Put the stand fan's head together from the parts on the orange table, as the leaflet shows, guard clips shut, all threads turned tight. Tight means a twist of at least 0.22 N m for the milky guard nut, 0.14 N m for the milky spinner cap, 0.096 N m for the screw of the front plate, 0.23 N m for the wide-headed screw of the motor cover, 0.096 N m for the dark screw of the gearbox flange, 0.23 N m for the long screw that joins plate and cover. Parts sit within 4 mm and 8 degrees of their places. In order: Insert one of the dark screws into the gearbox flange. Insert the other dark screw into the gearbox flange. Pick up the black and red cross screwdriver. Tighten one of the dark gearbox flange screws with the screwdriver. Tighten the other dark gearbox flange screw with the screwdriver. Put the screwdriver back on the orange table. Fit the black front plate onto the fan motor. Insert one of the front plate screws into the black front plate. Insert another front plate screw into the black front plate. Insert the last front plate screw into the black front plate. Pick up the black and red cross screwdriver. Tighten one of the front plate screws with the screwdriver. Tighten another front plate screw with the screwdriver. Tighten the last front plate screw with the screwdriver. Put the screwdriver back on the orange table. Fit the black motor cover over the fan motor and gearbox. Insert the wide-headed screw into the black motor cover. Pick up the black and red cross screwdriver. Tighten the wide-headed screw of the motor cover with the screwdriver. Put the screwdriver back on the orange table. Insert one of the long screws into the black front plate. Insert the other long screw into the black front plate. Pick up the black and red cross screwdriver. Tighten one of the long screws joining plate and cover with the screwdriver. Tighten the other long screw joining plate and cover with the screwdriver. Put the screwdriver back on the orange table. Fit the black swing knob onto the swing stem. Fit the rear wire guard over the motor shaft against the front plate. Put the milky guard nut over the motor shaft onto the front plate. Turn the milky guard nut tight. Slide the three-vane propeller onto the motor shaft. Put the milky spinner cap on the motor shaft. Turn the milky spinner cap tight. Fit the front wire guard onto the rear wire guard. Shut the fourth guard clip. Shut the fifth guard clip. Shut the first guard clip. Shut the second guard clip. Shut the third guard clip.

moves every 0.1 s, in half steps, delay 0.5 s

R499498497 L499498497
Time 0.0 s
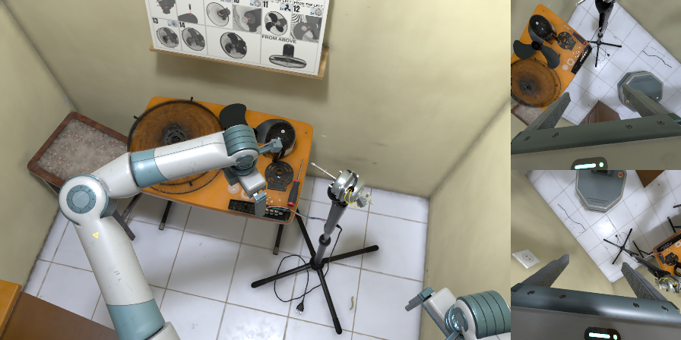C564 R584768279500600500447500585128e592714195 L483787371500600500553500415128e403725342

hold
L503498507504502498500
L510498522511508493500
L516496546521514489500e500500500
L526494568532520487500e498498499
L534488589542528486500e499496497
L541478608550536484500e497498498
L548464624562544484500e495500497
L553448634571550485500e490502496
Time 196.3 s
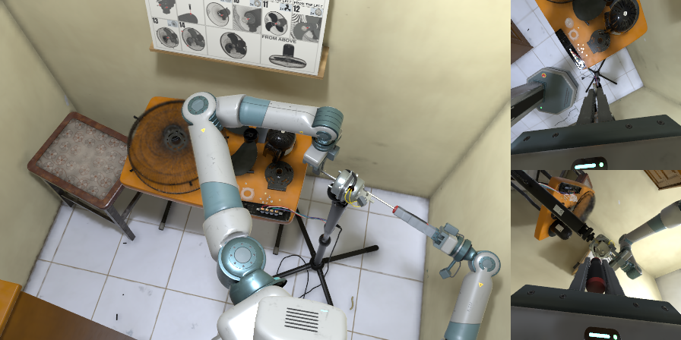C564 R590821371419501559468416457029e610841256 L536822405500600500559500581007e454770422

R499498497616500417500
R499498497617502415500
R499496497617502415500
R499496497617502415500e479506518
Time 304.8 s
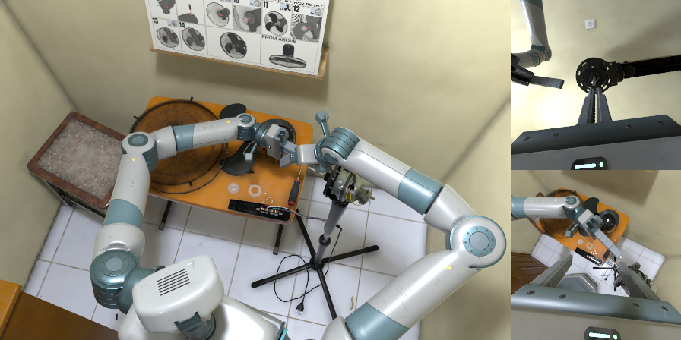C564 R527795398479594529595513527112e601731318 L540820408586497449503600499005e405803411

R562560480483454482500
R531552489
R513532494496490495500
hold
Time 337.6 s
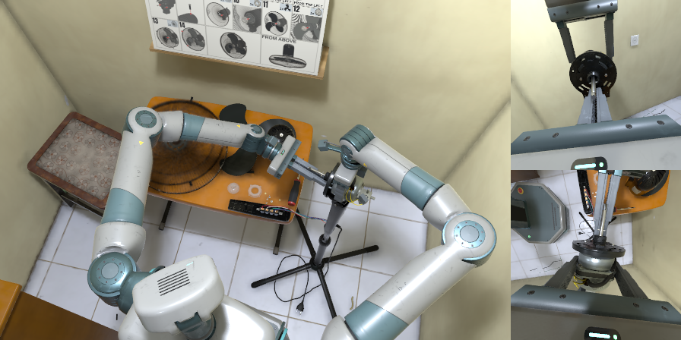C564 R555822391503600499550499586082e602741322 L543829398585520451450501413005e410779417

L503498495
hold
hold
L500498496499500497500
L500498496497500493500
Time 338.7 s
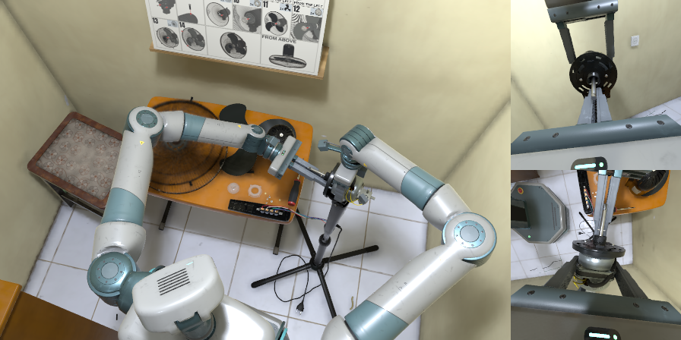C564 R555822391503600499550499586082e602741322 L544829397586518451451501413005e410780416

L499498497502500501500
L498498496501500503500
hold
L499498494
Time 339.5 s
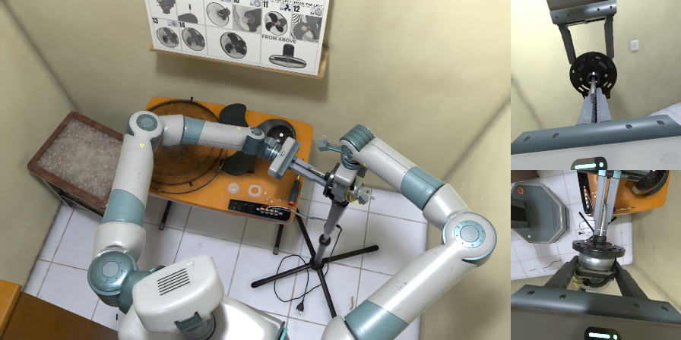C564 R555822391503600499550499586082e602741322 L544829397586515451451500413005e410783416

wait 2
L500498496
hold
L500500496
hold
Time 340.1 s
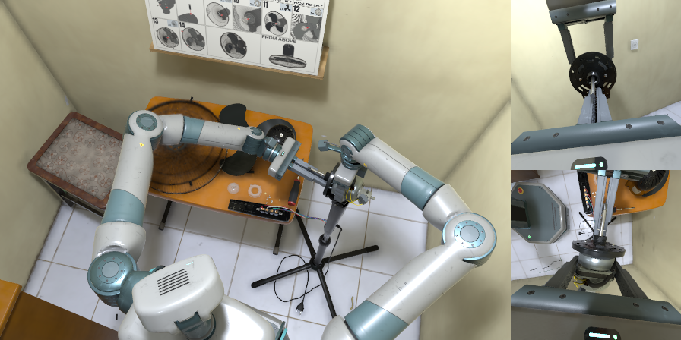C564 R555822391503600499550499586082e602741322 L544829397586515451450501413005e410782416

L502500497
L502498497501500503500
L503498495502500504500
hold
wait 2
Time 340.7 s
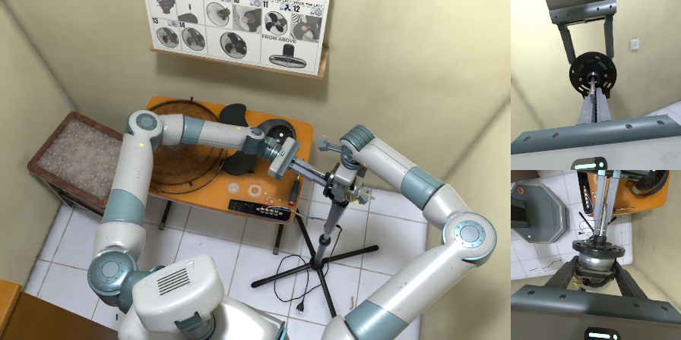C564 R555822391503600499550499587082e602741322 L544829397586515451451501413005e410782416

L503498495497502493500
L502498497492502486500
L502498497490500482500
L502498497488500481500
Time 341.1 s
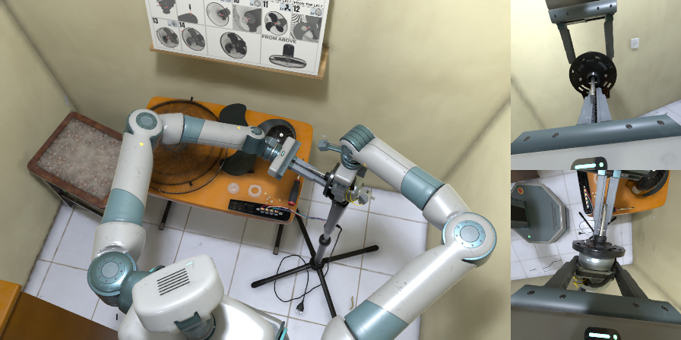C564 R555822391503600499550499586082e602741322 L544829397586517452451501413005e410781416

L502498497488500481500
L502498497490500482500
L502498497492500486500
hold
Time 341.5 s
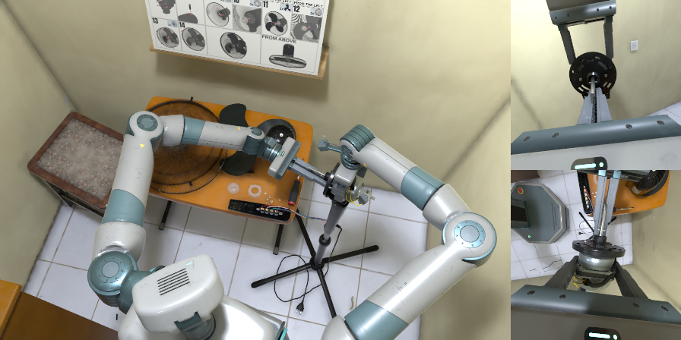C564 R555822391503600499550499586082e602741322 L544829397586509450450501413005e410786416

hold
hold
hold
L502498497
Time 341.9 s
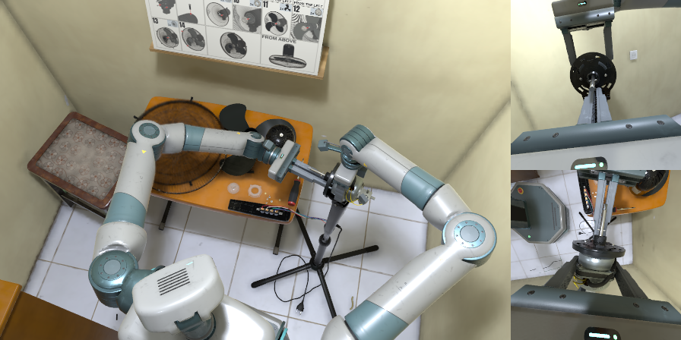C564 R555822391503600499550499586082e602741322 L544829397587500450450501413005e410794414

hold
L502498497504500505500
L502498497505500510500
L502496497509500515500
L502498497508498517500
L502498497509498513500
L502498497505500508500
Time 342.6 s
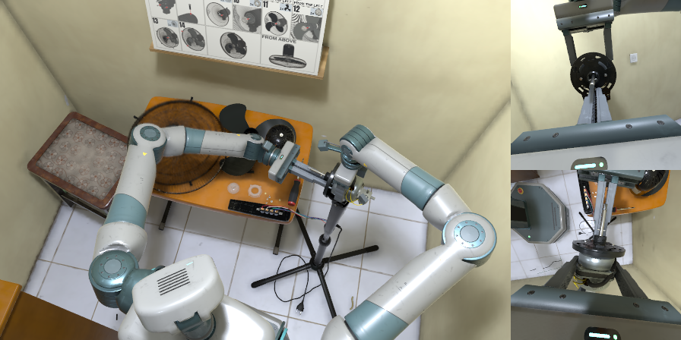C564 R555822391503600499550499586082e602741322 L544829397587498450450501413005e410795414

hold
hold
hold
L502498497503500507500
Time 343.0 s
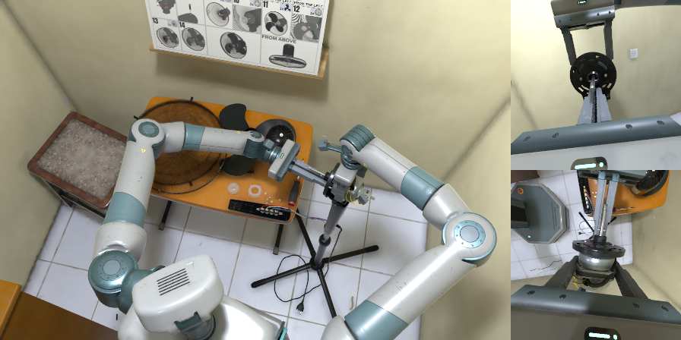C564 R555822391503600499550499586082e602741322 L544829397587506450450500413005e409789415

L502498497507500511500
L502498497510500518500
L502498497512500519500
L502498497509500515500
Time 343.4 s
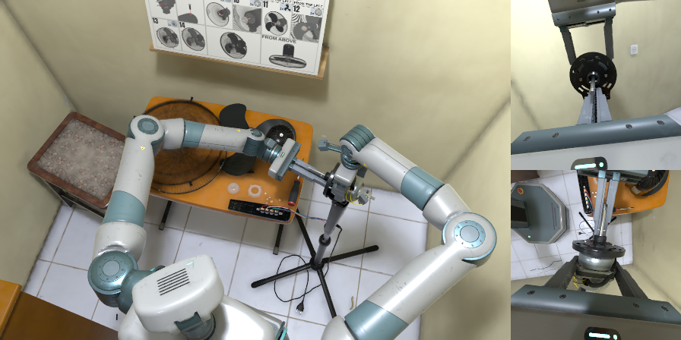C564 R555822391503600499550499586082e602741322 L544829397586509450450500413005e410787415

hold
hold
hold
hold
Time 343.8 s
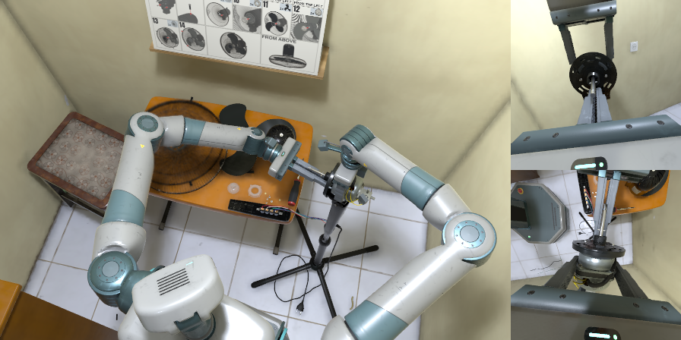C564 R555822391503600499550499586082e602741322 L544829397585516451450500413005e411780416

L498500499
L494500501
hold
hold
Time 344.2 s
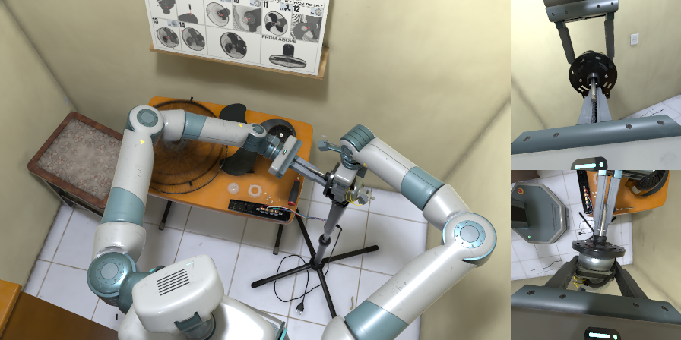C564 R555822391503600499550499586082e602741322 L544829397584522451450500414005e411777417

hold
hold
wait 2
L500498496499500497500
L503498495
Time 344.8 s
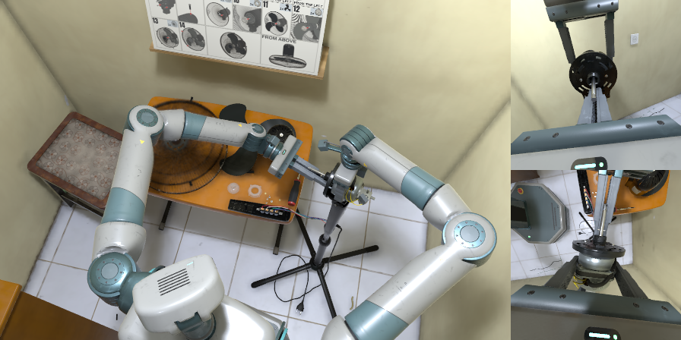C564 R555822391503600499550499586082e602741322 L544829397585522451450500413005e411777417

L503498495
hold
hold
L503496495497500493500
L503496495493500489500
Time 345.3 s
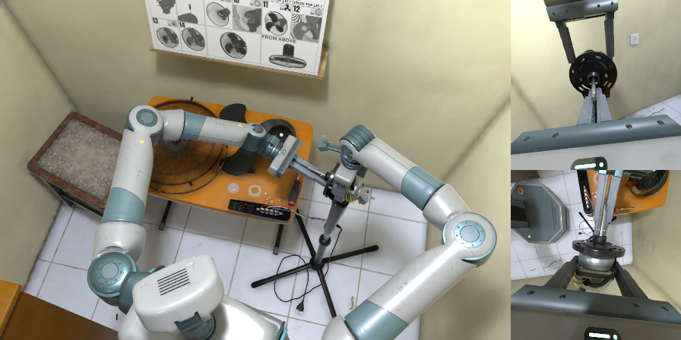C564 R555822391503600499550499586082e602741322 L544829397585521451450501413005e411777417

L503496495492500486500
L502496497493500489500
L502498497495498492500
hold
hold
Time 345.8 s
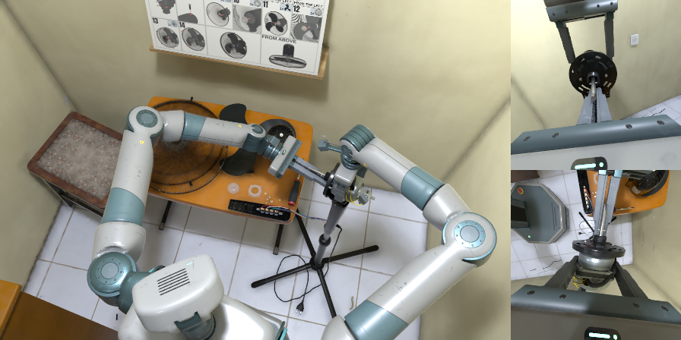C564 R555822391503600499550499586082e602741322 L544829397585519451450501413005e410780417

hold
hold
L502498497498500496500
L502498497495500492500
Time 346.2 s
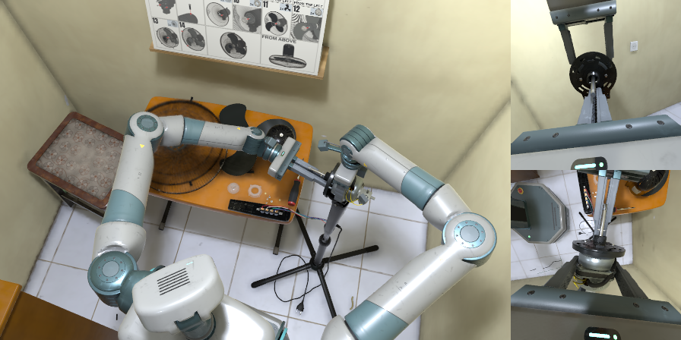C564 R555822391503600499550499586082e602741322 L544829397586513451450500413005e409785416

L502498497495500490500
L502498497495500490500
hold
hold
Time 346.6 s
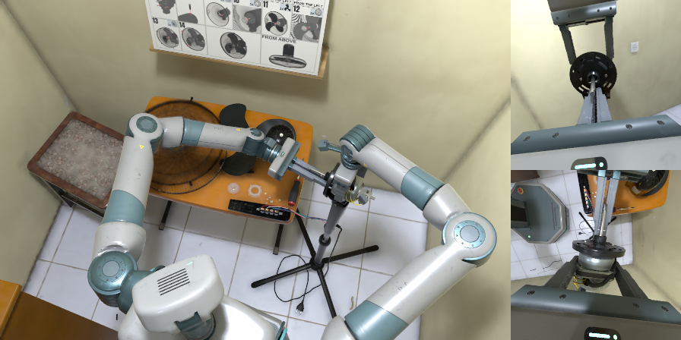C564 R555822391503600499550499586082e602741322 L544829397586512451451500413005e409786416

hold
hold
L502496497498500496500
L502496497495500492500
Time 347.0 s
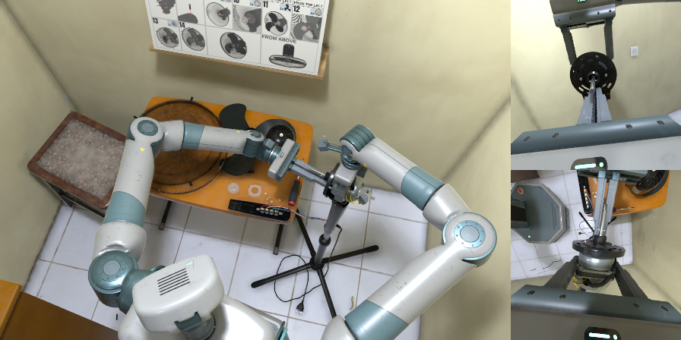C564 R555822391503600499550499586082e602741322 L544829397587506451450501413005e409790415

L502496497495500490500
L500498496495500490500
hold
hold
L500498496499500497500
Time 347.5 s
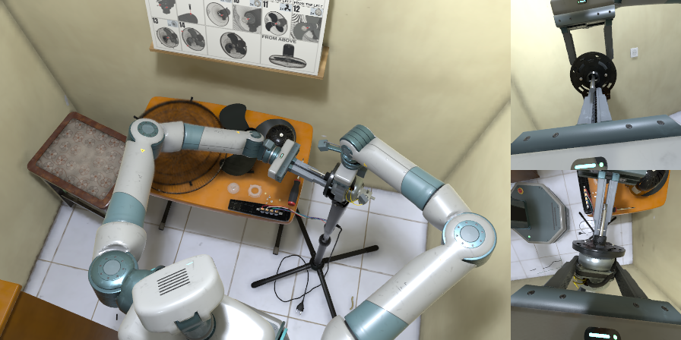C564 R555822391503600499550499586082e602741322 L544829397587504450450501413005e409792414

hold
hold
hold
L502498497
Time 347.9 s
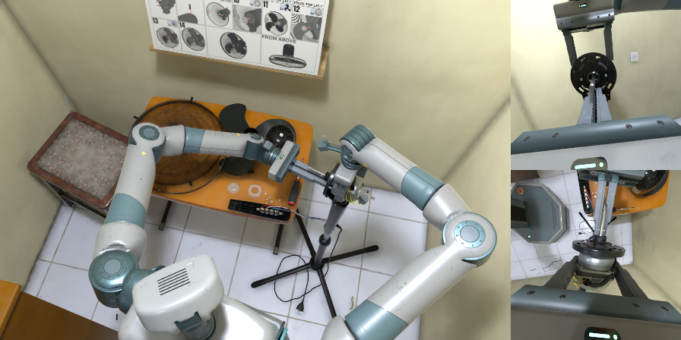C564 R555822391503600499550499586082e602741322 L544829397587498450450501413005e409796413

hold
L502498497503500507500
L502498497505500510500
L502498497509500515500
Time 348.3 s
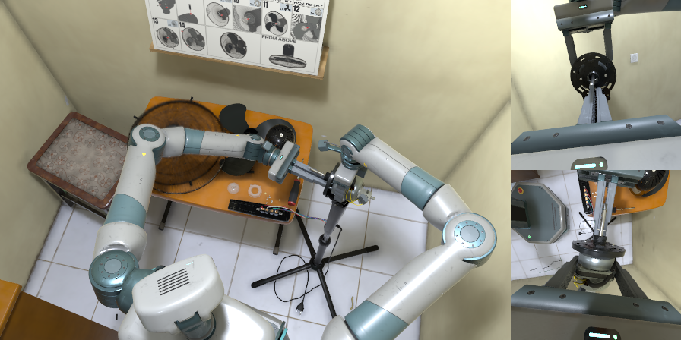C564 R555822391503600499550499587082e602741322 L544829397587498450450501413005e409796413

L502498497510500518500
L502498497512500519500
L502498497512500519500
L502498497512500519500
L502500497511500521500
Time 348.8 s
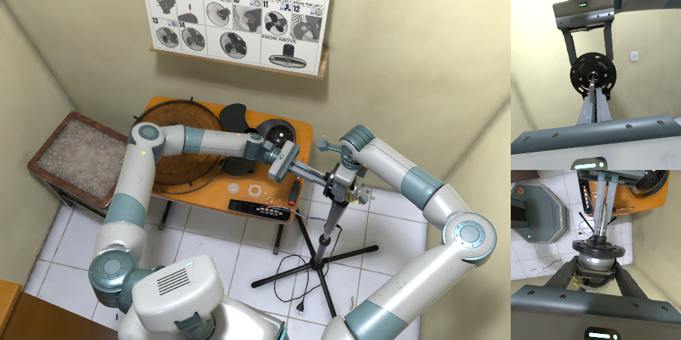C564 R555822391503600499550499586082e602741322 L544829397587502451450501413005e409793414

L502500497508500517500
L503500495506500513500
L505500496505500508500
hold
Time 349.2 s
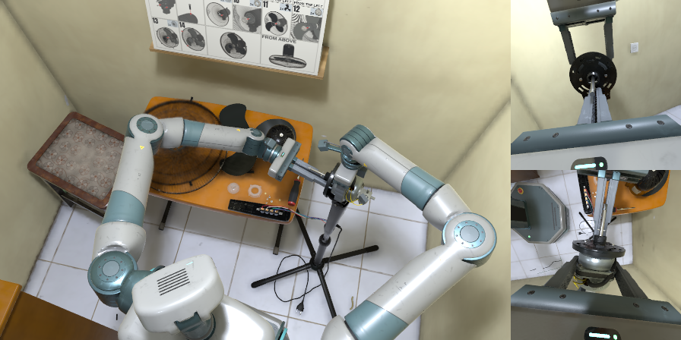C564 R555822391503600499550499586082e602741322 L544829397586516451450501413005e410784416

hold
hold
L502500497500500500490
L499500497500500500510
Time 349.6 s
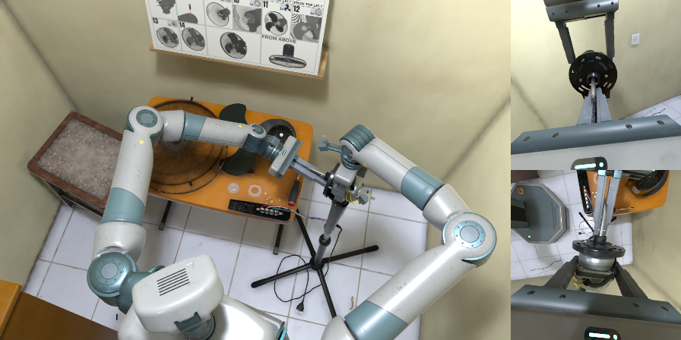C564 R555822391503600499550499586082e602741322 L544829397585523452450500413005e411777417

L499500497500500500508
L498498499
hold
hold
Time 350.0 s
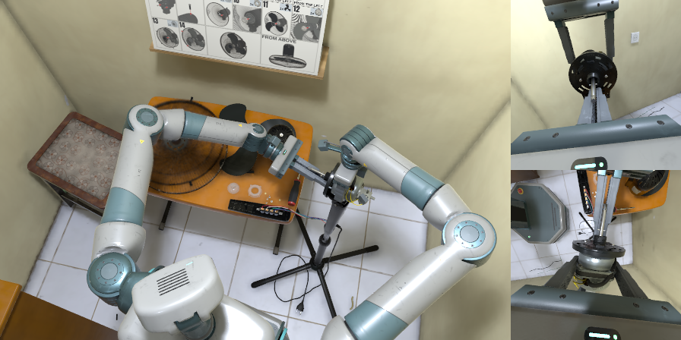C564 R555822391503600499551499586082e602741322 L544829397584523452450501413005e411776417

hold
hold
hold
hold
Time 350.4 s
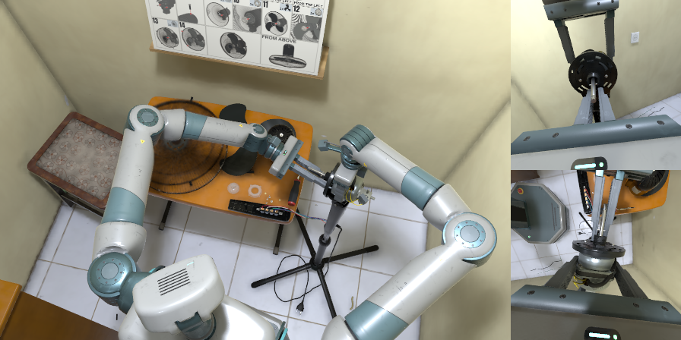C564 R555822391503600499550499586082e602741322 L544829397584523452450501413013e411776417

hold
hold
hold
hold
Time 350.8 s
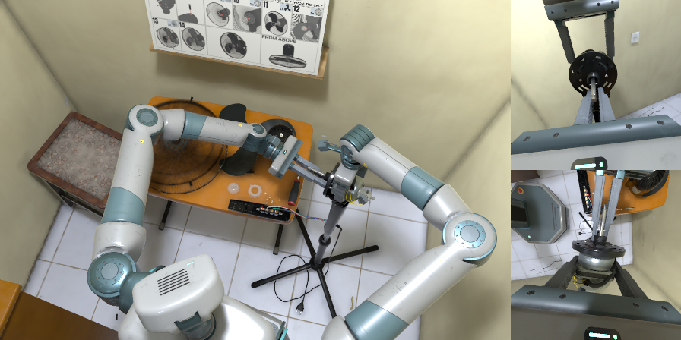C564 R555822391503600499550499586082e602741322 L544829397584523452450501413013e411776417

hold
hold
hold
hold
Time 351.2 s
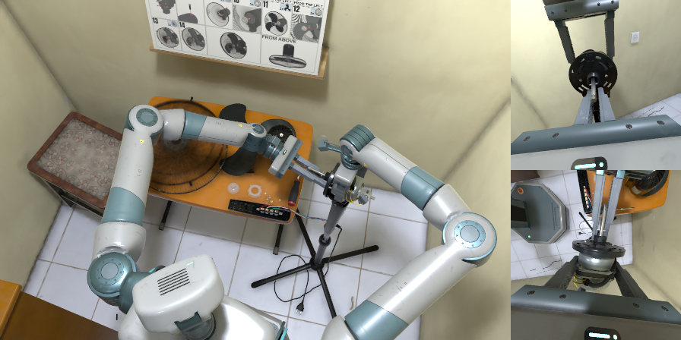C564 R555822391503600499550499586082e602741322 L544829397584523452450501413013e411776417

hold
hold
L496498500
L478500510
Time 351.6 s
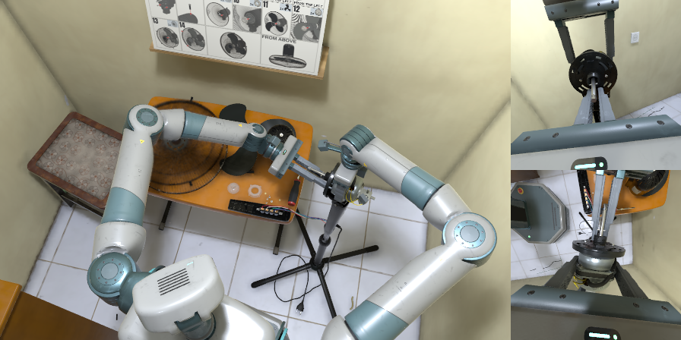C564 R555822391503600499550499586082e602741322 L544829397584523452450501413013e411776417

L456504522e474492500
L431506542e460494501
L414508559
L402510573
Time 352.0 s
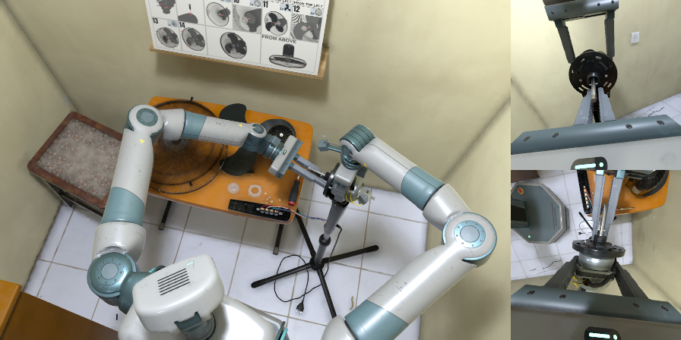C564 R555822391503600499550499586082e602741322 L544829397584523452450501413013e411776417

L395508581
L393510584
L396508579
L425506557
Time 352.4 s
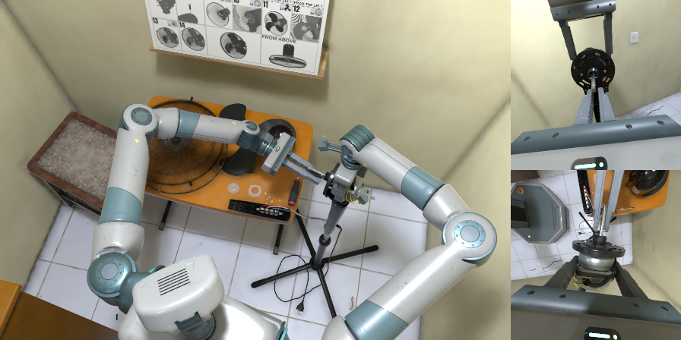C564 R555822391503600499550499586082e602741322 L535830403584523452450501413013e405775417

L455502531
hold
hold
hold
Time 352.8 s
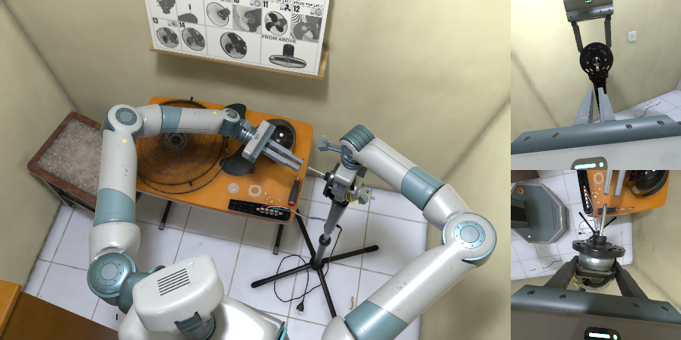C564 R555822391503600499550499586082e602741322 L519832416584523452450501413013e395775416

hold
L468520487470484507500
L438542475439468514500e429536482
L408562466415454520500e392550468
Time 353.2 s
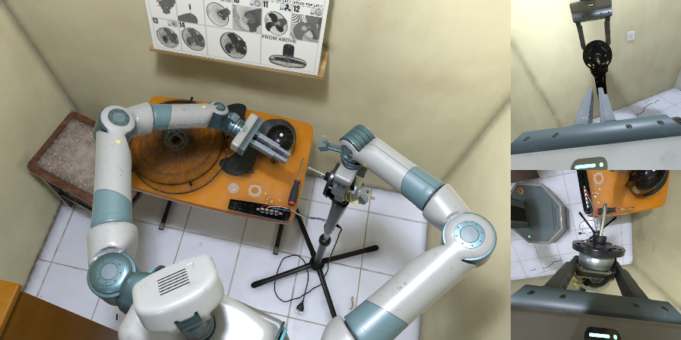C564 R555822391503600499550499586082e602741322 L514833420584523452450501413013e392775416

L397568464405450521500e382552459
L396570463400448520500e381552452
L396572463397448521500
L395574465397450521500
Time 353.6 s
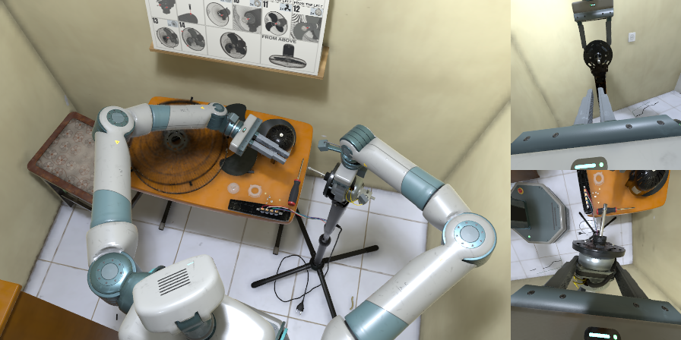C564 R555822391503600499550499586082e602741322 L510835419587520455456489411013e387777415

L393574464397450518500
L393576464398450516500
L393576464397450514500
L393576464398448512500
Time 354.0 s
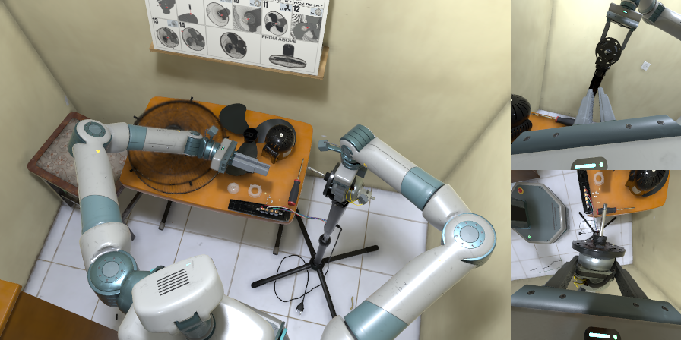C564 R555822391503600499550499587082e602741322 L494846414595511472485439422013e368785408

L392578466399448510500e424520436
L392580466401446507500e432516439
L392584466402446505500e442516442
L392586466404442503500e445512444
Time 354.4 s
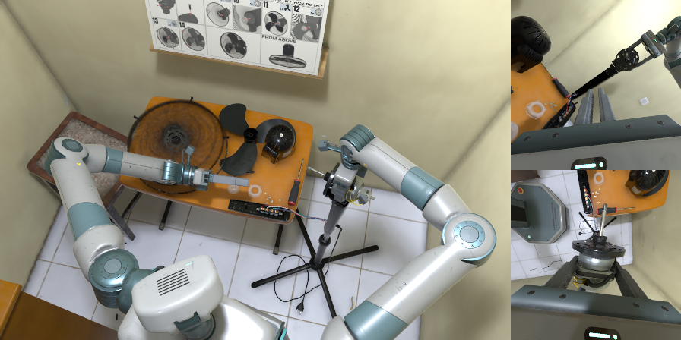C564 R555822391503600499550499587082e602741322 L477858408599511494509406467013e351791397

L392588466406440503500e454510450
L392590466409438502500
L392592466415436501500
L392592466417434500500
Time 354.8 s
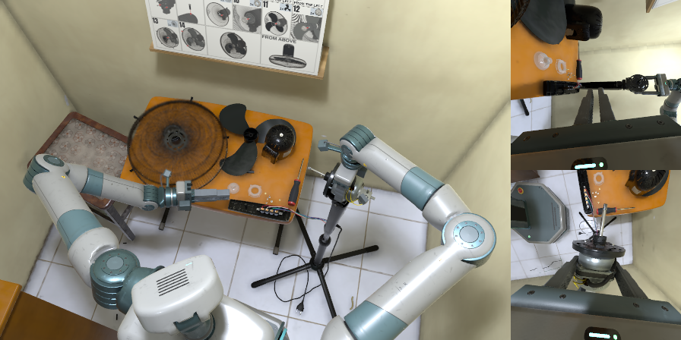C564 R555822391503600499550499587082e602741322 L460871403597519515515404524013e339794387

L394592467422432501500
L394592467426430501500
L394592467431428502500
L393592464435426502500e495518485
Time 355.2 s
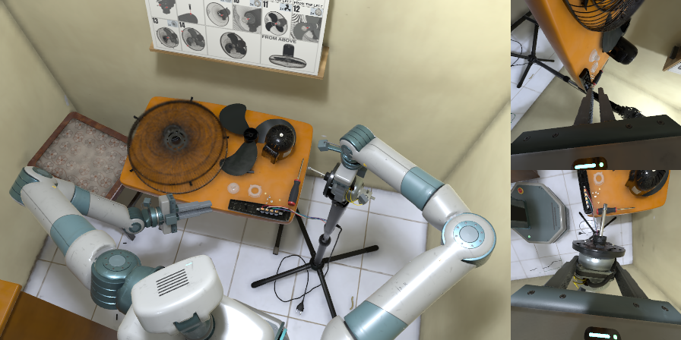C564 R555822391503600499550499586082e602741322 L443885398589532533499429570013e332796379

L393590464438426501500e499518490
L394588462441424503500e504522493
L392588461447422505500e506526494
L393586459451422507500e508528495
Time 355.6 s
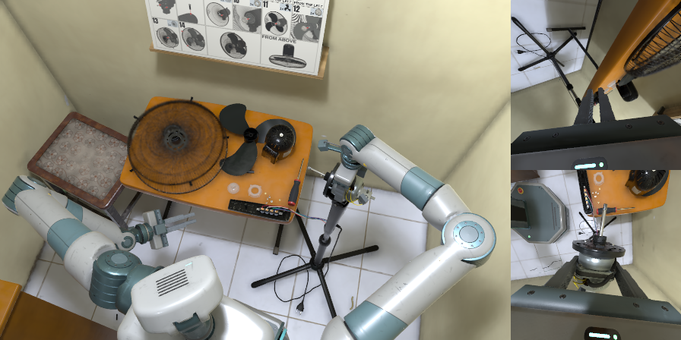C564 R555822391503600499550499586082e602741322 L427900394573549547469463588013e328798374

L392584458454420509500e511530497
L392582458458420511500e514532500
L399574458464424513500
L426554468475444510500
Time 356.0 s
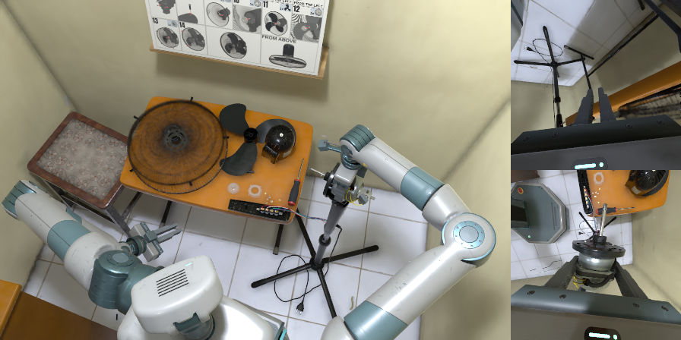C564 R555822391503600499550499586082e602741322 L410914388552567554435490575013e328801372

hold
hold
L495502497
hold
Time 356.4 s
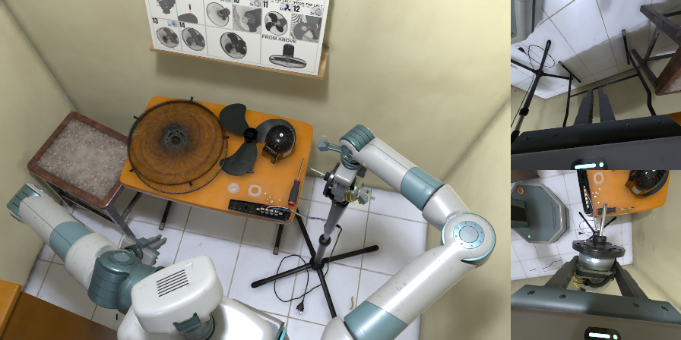C564 R555822391503600499550499586082e602741322 L393927382525582552409501542013e330806371

hold
R498498499502500501522 L489482503508524495500
L476464504515550488500
R499498497 L463450503522576488500
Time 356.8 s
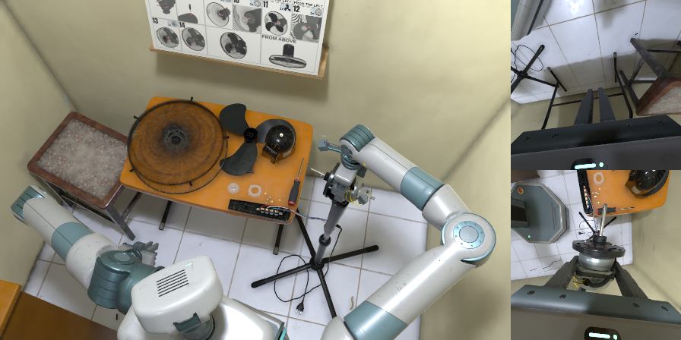C564 R555822391503600499550499586082e602741322 L388931380515585550404500529013e330808371

R500498496500500500500 L460444496524590492500
L460446492528598501500
R502494497 L460452492531600507500
R501464498 L462460493535604515500
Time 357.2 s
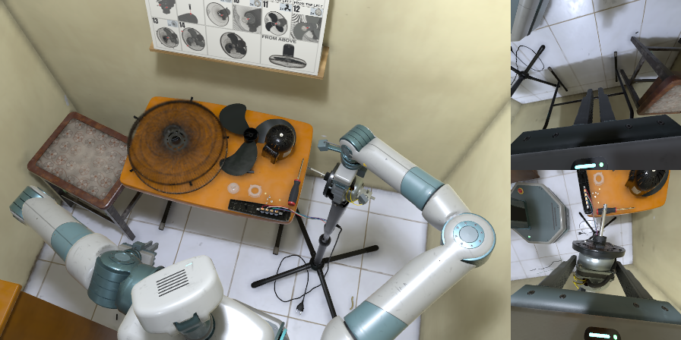C564 R555822391502600499550499586104e602741322 L387929381522583551407501538013e328805370

R500424500 L465468495539608520500
R498392499 L470476495545612523500
R497376498500500500493 L473484497549614524500
R489370503506498499500e481436488 L479496499552614523500
